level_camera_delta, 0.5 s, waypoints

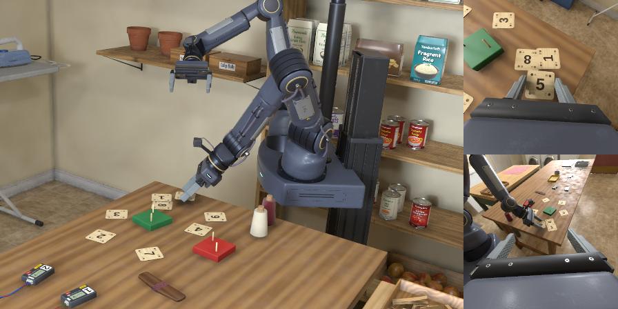R -109 450 1906, 1 46 -89, -100 5 2, 110. L -92 706 1628, -65 76 1, 2 0 100, 60. Camera 738, 2 33 94, 100 -7 0

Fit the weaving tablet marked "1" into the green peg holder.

R500501500 L514515493500500500511
